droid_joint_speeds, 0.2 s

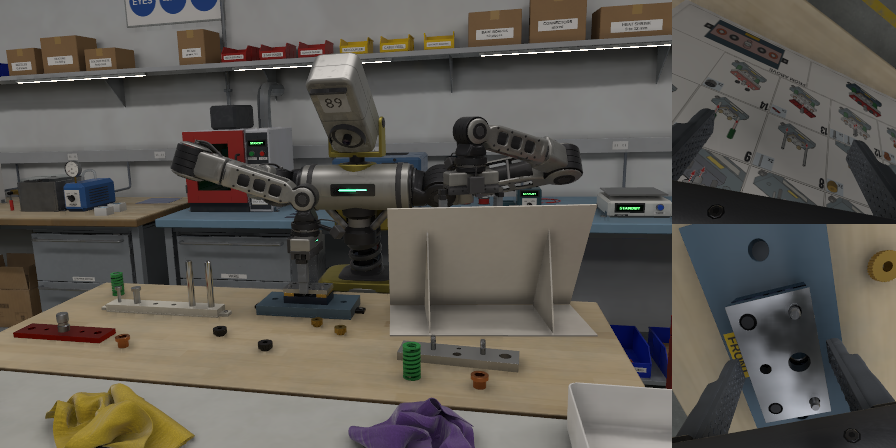R joints 113 29 -110 130 -80 71 7, 293 -76 66, 0 0 -100, 100 -2 0, 69. L joints 148 79 -116 132 -61 107 -107, 270 300 207, 0 0 -100, -33 95 0, 110. Torso joints 393. Base. Camera 1576 312 467, -95 -23 -19, -23 97 -4

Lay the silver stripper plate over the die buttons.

[0.00, 0.00, 0.00, 0.00, 0.00, 0.00, 0.00, 0.33, 0.00, 0.00, 0.00, 0.00, 0.00, 0.00, 0.00, 0.00, 0.000, 0.000, 0.000, 0.00]
